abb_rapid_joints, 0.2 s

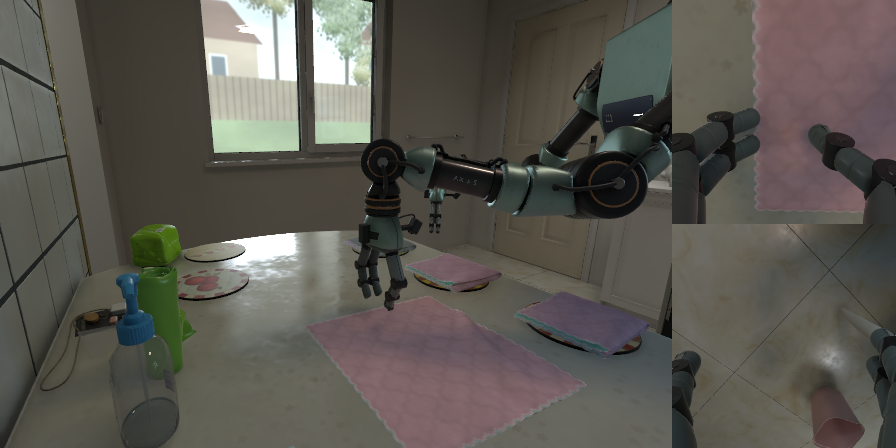R joints 20 23 79 22 -100 -94, 516 -400 752, 0 0 -100, 0 100 0, 126, tips 0 -75 146, 12 74 147, -12 74 147. L joints 37 17 65 14 -102 -55, 592 378 805, 0 0 -100, -68 74 0, 37, tips 0 28 145, 12 -26 146, -12 -26 146. Torso joints 677. Camera 500 945 1074, 28 -93 -24, -96 -29 -1
T_ROB_R: MoveAbsJ [20.2,23.2,78.9,22.0,-99.9,-94.5], vmax, fine, tool0;
T_ROB_R: g_MoveTo 126.1;
T_ROB_R: Set_thumb [0.0,-74.9,145.6];
T_ROB_R: Set_index [11.5,73.6,146.7];
T_ROB_R: Set_middle [-11.5,73.6,146.7];
T_ROB_L: MoveAbsJ [37.1,17.1,64.7,14.2,-102.4,-54.7], vmax, fine, tool0;
T_ROB_L: g_MoveTo 36.7;
T_ROB_L: Set_thumb [0.0,27.5,145.2];
T_ROB_L: Set_index [11.5,-26.3,146.2];
T_ROB_L: Set_middle [-11.5,-26.4,146.3];
Set_torso [677.5];

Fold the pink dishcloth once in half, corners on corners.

T_ROB_L: MoveAbsJ [36.8,16.7,62.7,13.9,-100.3,-55.5], vmax, fine, tool0;
T_ROB_L: g_MoveTo 37.0;
T_ROB_L: Set_thumb [0.0,26.9,145.7];
T_ROB_L: Set_index [11.5,-26.1,146.5];
T_ROB_L: Set_middle [-11.5,-26.1,146.5];
